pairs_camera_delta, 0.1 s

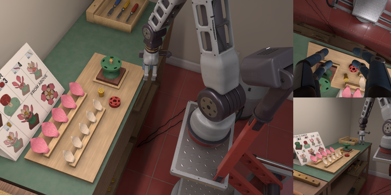R 9 -116 1348, -9 62 78, 6 78 -62, 60, tips 18 -42 146, 18 35 146, -18 35 146, -18 -35 146. Base. Camera 1147, 9 -62 -78

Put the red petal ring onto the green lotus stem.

position x=-59 y=+35 z=-2 rotation rx=+0.4 ry=-2.6 rz=-2.4 grip=-6 thumb thumb_x=+0 thumb_y=+6 thumb_z=+0 index index_x=+0 index_y=-3 index_z=+0 middle middle_x=+0 middle_y=-3 middle_z=+0 ring ring_x=+0 ring_y=+3 ring_z=+0 | base forward=+0 left=+0 turn_left=+0.0
